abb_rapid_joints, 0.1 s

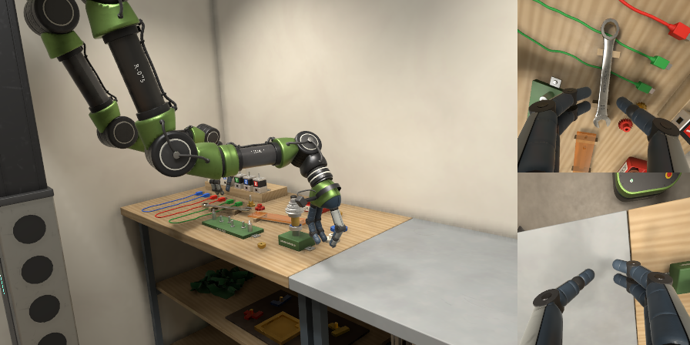R joints 14 8 82 -39 -83 -99, 499 -392 93, 0 1 -100, 4 100 0, 25, tips 0 -22 145, 12 21 147, -12 21 147. L joints 4 16 71 -13 -49 -158, 628 282 93, -1 -1 -100, 93 35 -1, 35, tips 0 27 145, 12 -26 146, -12 -26 146. Torso joints 841. Base. Camera -257 -1136 498, 59 78 -20, 79 -61 -8
T_ROB_R: MoveAbsJ [13.5,8.1,81.7,-39.2,-82.8,-98.5], vmax, fine, tool0;
T_ROB_R: g_MoveTo 25.5;
T_ROB_R: Set_thumb [0.0,-21.7,145.4];
T_ROB_R: Set_index [11.5,20.9,146.7];
T_ROB_R: Set_middle [-11.5,20.9,147.0];
T_ROB_L: MoveAbsJ [4.5,16.4,70.6,-13.5,-49.2,-158.3], vmax, fine, tool0;
T_ROB_L: g_MoveTo 35.4;
T_ROB_L: Set_thumb [0.0,26.9,144.9];
T_ROB_L: Set_index [11.5,-25.7,146.1];
T_ROB_L: Set_middle [-11.5,-25.6,146.3];
Set_torso [840.7];
Set_base [0.0,0.0,0.0];

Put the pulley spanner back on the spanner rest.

Stop;
